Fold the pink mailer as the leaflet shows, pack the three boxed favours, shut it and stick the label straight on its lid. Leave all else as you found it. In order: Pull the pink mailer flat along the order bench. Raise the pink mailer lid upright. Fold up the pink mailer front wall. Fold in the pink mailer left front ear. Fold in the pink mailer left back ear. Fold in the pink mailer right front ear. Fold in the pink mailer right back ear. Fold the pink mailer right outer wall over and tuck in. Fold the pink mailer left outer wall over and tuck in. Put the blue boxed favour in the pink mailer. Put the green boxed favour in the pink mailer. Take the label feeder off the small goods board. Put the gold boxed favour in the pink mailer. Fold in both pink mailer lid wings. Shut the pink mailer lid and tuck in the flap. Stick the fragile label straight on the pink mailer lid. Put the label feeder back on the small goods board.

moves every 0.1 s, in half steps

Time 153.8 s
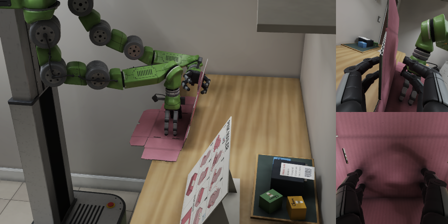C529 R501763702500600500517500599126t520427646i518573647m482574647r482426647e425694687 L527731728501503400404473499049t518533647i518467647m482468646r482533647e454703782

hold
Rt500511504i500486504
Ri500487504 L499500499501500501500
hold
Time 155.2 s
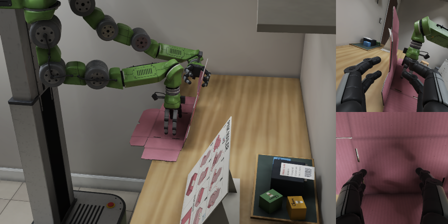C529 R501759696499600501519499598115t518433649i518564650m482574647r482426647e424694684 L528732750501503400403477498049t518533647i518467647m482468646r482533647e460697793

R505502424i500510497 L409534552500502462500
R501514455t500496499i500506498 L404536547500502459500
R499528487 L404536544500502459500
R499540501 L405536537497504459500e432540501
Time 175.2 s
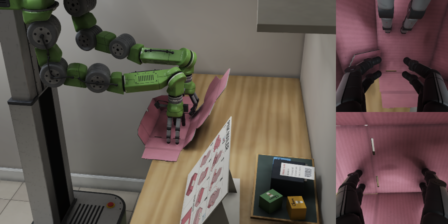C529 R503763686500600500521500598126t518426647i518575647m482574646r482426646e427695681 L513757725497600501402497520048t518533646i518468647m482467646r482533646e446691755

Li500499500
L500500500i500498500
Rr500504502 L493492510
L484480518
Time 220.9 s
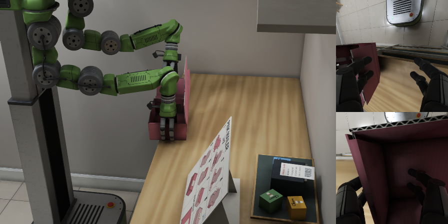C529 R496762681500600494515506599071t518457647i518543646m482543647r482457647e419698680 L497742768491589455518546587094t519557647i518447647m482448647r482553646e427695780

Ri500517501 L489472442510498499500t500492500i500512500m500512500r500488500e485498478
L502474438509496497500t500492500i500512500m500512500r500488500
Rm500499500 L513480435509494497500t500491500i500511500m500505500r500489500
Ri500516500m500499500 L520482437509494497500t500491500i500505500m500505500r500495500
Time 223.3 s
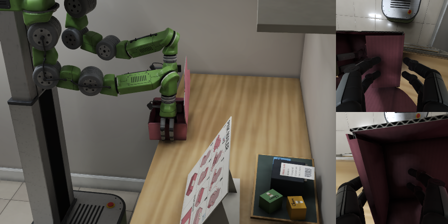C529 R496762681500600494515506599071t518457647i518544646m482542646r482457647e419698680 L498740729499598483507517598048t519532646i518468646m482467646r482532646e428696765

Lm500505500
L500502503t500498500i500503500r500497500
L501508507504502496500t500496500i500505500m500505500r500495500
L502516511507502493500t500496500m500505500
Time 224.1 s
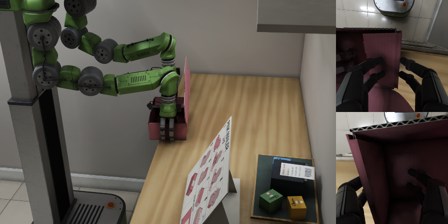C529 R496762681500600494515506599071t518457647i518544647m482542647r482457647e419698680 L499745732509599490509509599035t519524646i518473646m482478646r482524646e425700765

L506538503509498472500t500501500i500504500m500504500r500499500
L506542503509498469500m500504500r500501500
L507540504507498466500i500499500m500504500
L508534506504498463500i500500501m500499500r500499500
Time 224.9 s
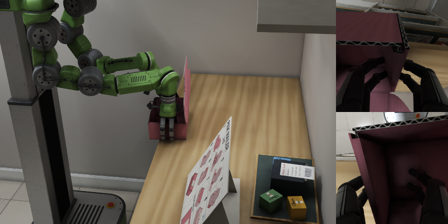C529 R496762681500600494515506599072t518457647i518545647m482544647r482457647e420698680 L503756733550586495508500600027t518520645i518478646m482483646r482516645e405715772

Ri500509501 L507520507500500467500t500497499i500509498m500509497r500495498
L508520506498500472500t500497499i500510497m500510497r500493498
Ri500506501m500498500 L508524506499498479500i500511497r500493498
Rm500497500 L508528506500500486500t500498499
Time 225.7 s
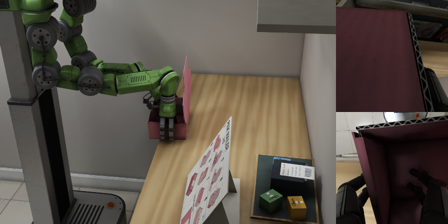C529 R496762682500600494516506599074t518457647i518547646m482543647r482457647e420698680 L505759732570571493508501600024t518519645i518479645m482486644r482518645e396718777

Ri500500502m500498500 L503528509
Ri500500502
Ri500499502m500499500 Lt500493498i500515496m500513495r500486495
Rm500501500 L503522509t500488495i500522492m500521491r500479491
Ri500498502 L503516509t500487495i500524492r500477491
Ri500497502 L503512509t500487495i500525491m500522490r500477490
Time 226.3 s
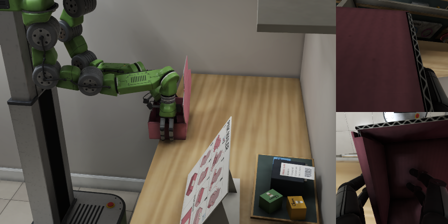C529 R496762682499600495516505599074t518457647i518547646m482542646r482457647e420698680 L505759732570571493508501600023t518518644i518479644m482486644r482517644e396718777

Ri500496502 L503508509t500486494i500525490m500524489r500476489
Lt500486494i500526489m500525488r500475489
Ri500495502m500502500 Lt500485494i500525489m500525488r500475488
Ri500495502 Lt500486493i500522490r500474487
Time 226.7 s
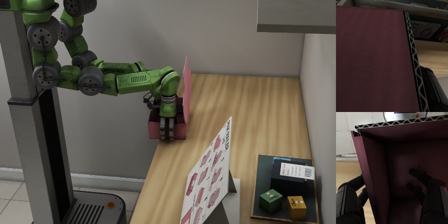C529 R496762682499600495515505599073t518457647i518546647m482542646r482457647e420698680 L505759733569572495508500600012t519515644i518487643m482490643r482514644e396718777

Ri500494502 Lt500485493m500524487
Li500520490m500525487r500474486
Ri500493501 Lt500485492i500520490m500525486r500473485
Lt500484492m500526486r500472485
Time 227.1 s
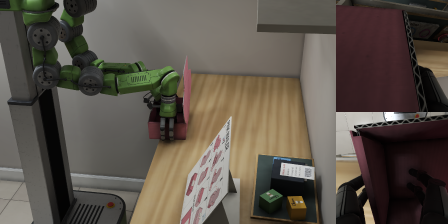C529 R496762682499600495515505599073t518457647i518545647m482543646r482457647e420698680 L505759733569572496507499600006t519513643i518492642m482492642r482512643e397718777

Ri500493501 Lm500525486r500472484
Ri500493502m500502501 L500508500t500484492i500519489r500472484
Ri500492502 L500516500t500488494i500515492m500521489r500476488
L500524500t500492496i500509495m500515493r500482492
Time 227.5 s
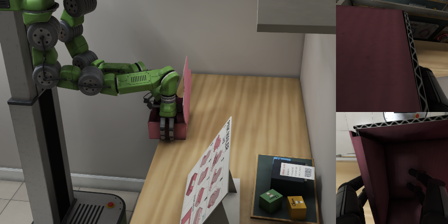C529 R496762682500600495515505599072t518457647i518545647m482542647r482457647e420698680 L505759733569572496506499600004t519513643i518493641m482493642r482512643e397718777

L500532500t500495498i500505498m500510496r500487495
Ri500491501 L500540500t500497499i500502499m500508497r500490496
Lt500499500i500499500m500506498r500492497
Rm500502500 L500538503t500499500i500498501m500504499r500493498
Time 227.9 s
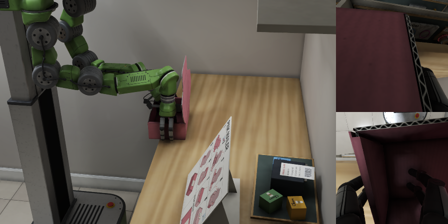C529 R495762682500600494516506599072t518457647i518544647m482542647r482457647e420698680 L505760733568573496507499600007t518515644i518492641m482493642r482514644e398718776

Ri500491501 Lt500500499i500497501m500503499r500494498
Lt500500499i500497501m500502499r500494498
Ri500490501 L503532503i500497501r500495498
Lt500500501i500496501m500501499
R495518494493498501500m500503500 Lt500497499i500501500m500505498r500491497
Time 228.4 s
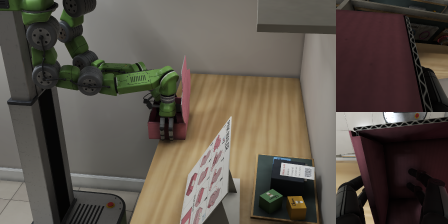C529 R495762682500600495516505599072t518457647i518544647m482543647r482457647e420698680 L505760733567574496507499600009t518516644i518491642m482492643r482514644e398718776

R489486494492498494500 L501524501t500486494i500514493m500519490r500477489
R483450497492498486500i500489500 L499516501499502496500t500476487i500528483m500532478r500464477
R487418501492498477500i500498499m500499500 L497508503500500497500i500526483r500465477
R487410501495500477500i500505499 L494498503m500532478
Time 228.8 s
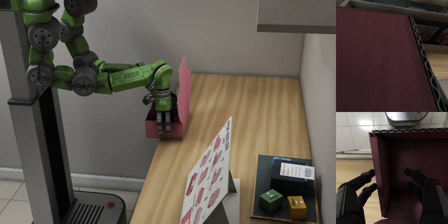C529 R493753681509599491515507599062t518457647i518535647m482545647r482457647e411698680 L505761733567574496507499600003t518513643i518495640m482493642r482512643e397718776

R500414494498500477500i500508500m500498500 L493498501499500499500
R520422486498500477500i500506500 L500498500
R550436475501500477500 L526498495499502499500
R576446464502502476500 L553498489499504499500
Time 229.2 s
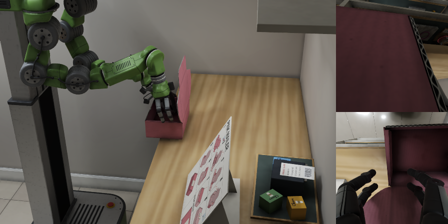C529 R498737679525596490517505598069t518457647i518542647m482543647r482457647e408696680 L506761733567574496507499600003t518513643i518495640m482493642r482512643e399718776

R588452459504502475500 L568498485500504500500
R586454460504500475500 L571498485500506500500
R560466471502500482500 L571498485
R530478485500500489500 L570498487499504499500
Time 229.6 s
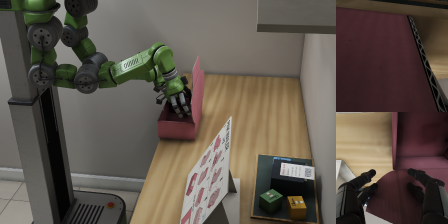C529 R515727671540592492518500598070t518457647i518543647m482543647r482457647e417694677 L521761730567574494511498599003t518513643i518495640m482493642r482512643e411718769

R509492495 L568496488499506499500
L564496489499506499500
L540498493
hold
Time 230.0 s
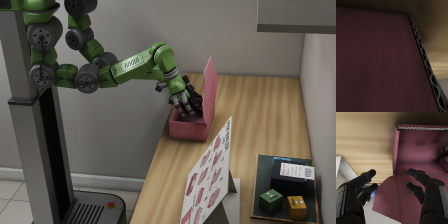C529 R517726671541591492518500598070t518457647i518543647m482543647r482457647e417694677 L534760728567574492514499599003t518513643i518494640m482493642r482512643e422716765

hold
R496498501
L497498500
hold
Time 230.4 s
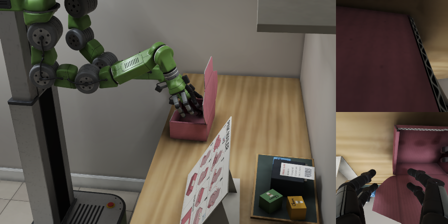C529 R517726671542591492518500598070t518457647i518543647m482543647r482457647e417694677 L534761728567574492514499599003t518513643i518494640m482493642r482512643e422716765

R499498501
R496498501
hold
R496498501
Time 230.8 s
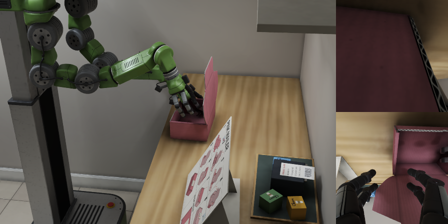C529 R516726671542591492518500598070t518457647i518543647m482543647r482457647e417694677 L534761727567574492514499599003t518513643i518494640m482493642r482512643e422716765

hold
hold
B501498503
B506493513
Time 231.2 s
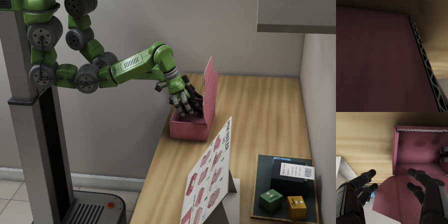C529 R516726671542591492518500598070t518457647i518543647m482543647r482457647e417694677 L534761727567574492514499599003t518513643i518494640m482493642r482512643e422716765

B512484528
B519476542
B525469555
B531464564
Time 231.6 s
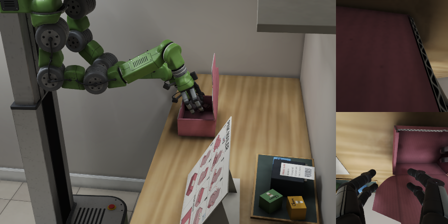C529 R527726678542591497507500600070t518457647i518543647m482543647r482457647e429694673 L539760736568574499503499600003t518513643i518494640m482493642r482512643e423716760

B534461572
B536459576
B536459577
B534460573
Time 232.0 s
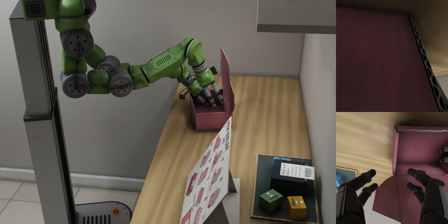C529 R548726693542591506485500599070t518457647i518543647m482543647r482457647e452694668 L546761753566574514481498598003t518513643i518494640m482493642r482512643e428716752

B531463568
Lt500481490i500522487m500529482r500468481 B528467560
Lt500487493i500515492m500522488r500476487 B523474549
Lt500488494i500513493m500521489r500477488 B516481536
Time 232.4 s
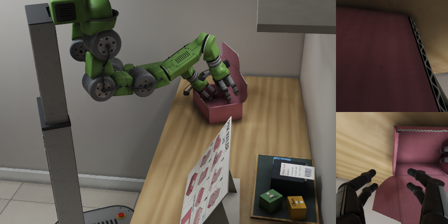C529 R560726708540591513469500595070t518457647i518543647m482543647r482457647e471694667 L549761766563574524466498594003t518513643i518494640m482493642r482512643e432716746

Li500514493 B509488521
Lt500487494
hold
hold
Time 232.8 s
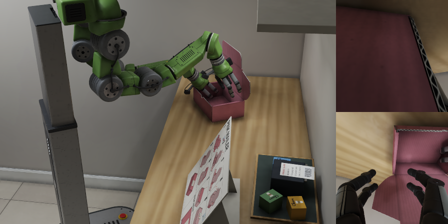C529 R563726713540591515464500593070t518457647i518543647m482543647r482457647e474694667 L549761771561574527461499592004t518514643i518494640m482492642r482512643e433716745

Lt500484492i500518489m500525485r500473484
Lt500481489i500522486m500529481r500469480
Lt500478487i500525483m500532478r500465477
hold
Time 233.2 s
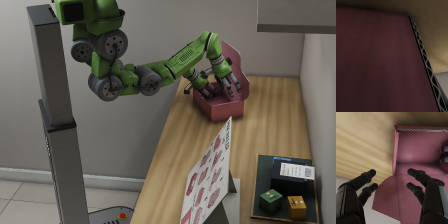C529 R563726713539591515464500593070t518457647i518543647m482543647r482457647e475694668 L549761771561574527461499592003t518513643i518495640m482493642r482512643e434716745

Lt500478488
hold
hold
L497498500500500500500
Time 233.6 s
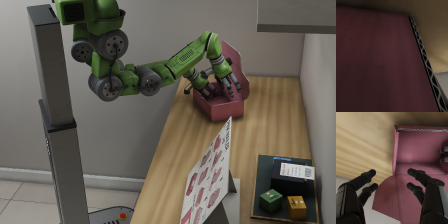C529 R563726713540591515464500593070t518457647i518543647m482543647r482457647e475694667 L549761771562574527461499592003t518513643i518494640m482493642r482511643e434716745

hold
hold
hold
hold
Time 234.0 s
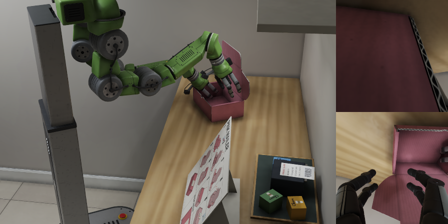C529 R563726713540591515464500593070t518457647i518543647m482543647r482457647e475694667 L549761771561574528461498592003t518513643i518494640m482493642r482511643e434716745

Lt500481490i500523486m500529481r500469481
Lt500491496i500511494m500515493r500485493
Lt500501500i500501500m500501500r500499500
Li500499500m500499500r500501500
Lt500501500i500498500m500499500r500501500
Lt500501500i500498500m500498500r500501500
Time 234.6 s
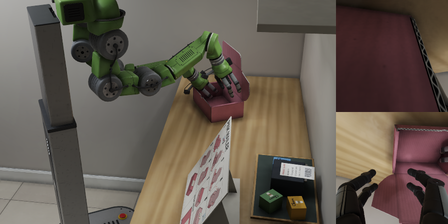C529 R563726713540591515464500593070t518457647i518543647m482543647r482457647e475694667 L549761771561574528461498592008t518517644i518493641m482490643r482514644e434716745

Lt500503500i500497500m500497500r500502500
Lt500513501i500484503m500482502r500514501
Lt500519502i500476505m500477503r500520502
Lt500522502i500472505m500474503r500523502
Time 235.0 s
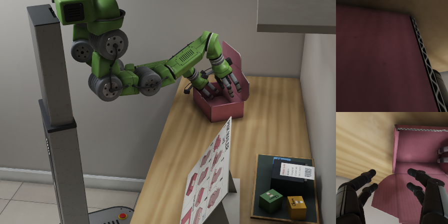C529 R563726713540591515464500593070t518457647i518543647m482543647r482457647e475694667 L549760771561574527461499592038t518532645i518478643m482473645r482529646e434716745

Li500471504m500481502r500517502
L499504499t500507501i500472502r500510500
Li500476501r500505500
Li500480500
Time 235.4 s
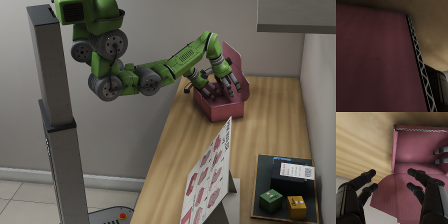C529 R563726713540591515464500593070t518457647i518543647m482543647r482457647e475694668 L549760771562574527461499592072t518543647i518455646m482458647r482542647e434716745

Lm500499500
Lm500499500
Li500494500
L496502496i500496500
L493492496i500498501
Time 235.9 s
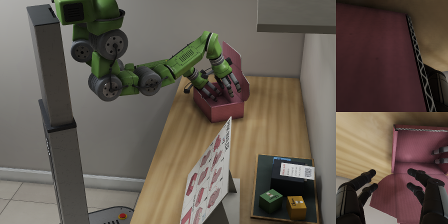C529 R563726713540591515464500593070t518457647i518543647m482543647r482457647e475694667 L549760771562574527461499592079t518543647i518448646m482458647r482543647e434716745

L489472494i500500501
L486448494500500500500i500506501
L479428498496502507500i500509500
L477412505492502515500i500508500
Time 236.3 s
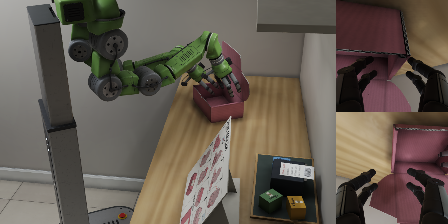C529 R563726713539591515464500593070t518457647i518543647m482543647r482457647e475694667 L546751770560575526461499592075t518543647i518452647m482457647r482543647e432714745

L478400512488504525500
L480396514486504532500i500503500
L474404525486508529500
L463420537484510524500
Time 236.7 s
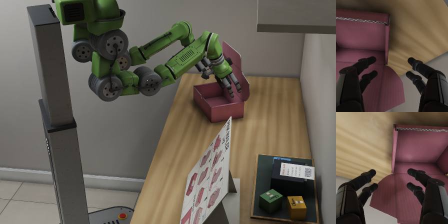C529 R563726713539591515464500593070t518457647i518543647m482543647r482457647e475694667 L541731773546587517465500594070t518543647i518457647m482457647r482543647e441703748

L447444555481514515500
L434466573481520507500
L427484583482522501500
L428492584482522498500
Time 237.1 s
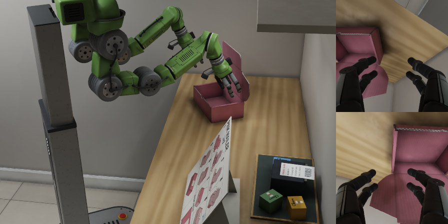C529 R563726713540591515464500593070t518457647i518543647m482543647r482457647e475694667 L529723786542591500477511597070t518543647i518457647m482457647r482543647e439698756

L430500583482522498500
L431506581480522499500
L438506572483520499500
L450504558489516500500
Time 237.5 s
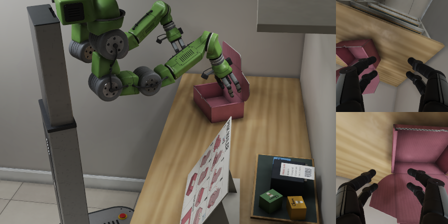C529 R563726714539591515464500593070t518457647i518543647m482543647r482457647e475694667 L514724804542588479494525597070t518543647i518457647m482457647r482543647e435695766

L468502536494508500500
L485500514497502500500
hold
L500498494
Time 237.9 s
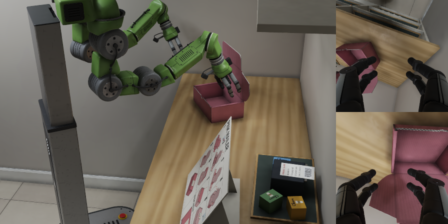C529 R563726714540591515464500593070t518457647i518543647m482543647r482457647e475694667 L511724807541588477496528596070t518543647i518457647m482457647r482543647e435694769

hold
hold
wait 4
L497498497
hold
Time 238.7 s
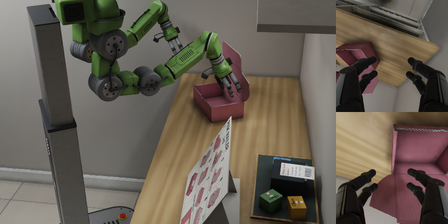C529 R563726714540591515464500593070t518457647i518543647m482543647r482457647e475694667 L511724807541588477496527596070t518543647i518457647m482457647r482543647e435694769

L497498497
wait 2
R499500499 L500500497
R499512499e501512501 L500510497e504514504
R499530499e501530501 L499528499e504532504
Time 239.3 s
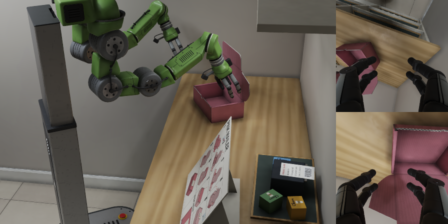C529 R563728714540591515464500593070t518457647i518543647m482543647r482457647e475695667 L511726807541588477496527596070t518543647i518457647m482457647r482543647e435695769

R497544497e501544501 L497542497e503544503
R499544499e503546500 L499546499e503546503
R499538499e503542500 L499540499e503542503
R499526499e504530502 L497526497e503530503
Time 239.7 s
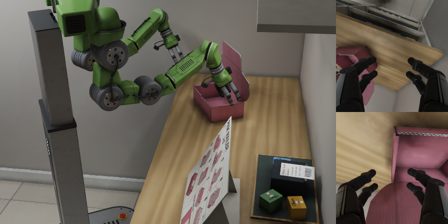C529 R563737714539591515464500593070t518457647i518543647m482543647r482457647e475704667 L511735807541588477496527596070t518543647i518457647m482457647r482543647e435704769

L497508497
hold
hold
hold
hold
